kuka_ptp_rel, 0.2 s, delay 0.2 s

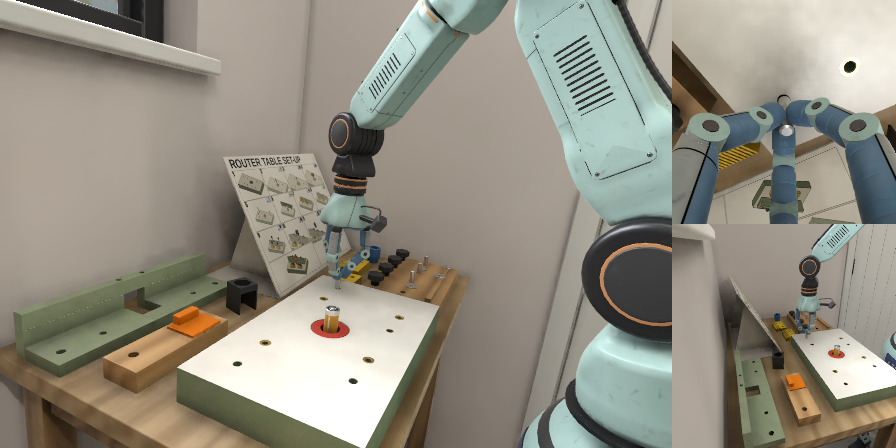R joints 29 14 113 8 43 -58, 363 -205 53, 1 0 -100, 91 41 1, 4, tips 0 -8 146, 9 5 146, -10 5 146. Torso joints 171. Base. Camera 167 481 312, 29 -93 -23, -94 -32 10

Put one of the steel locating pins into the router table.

PTP_REL {A1 0.06, A2 0.26, A3 0.28, A4 0.10, A5 -0.52, A6 -0.18}
GRIP(0.0)
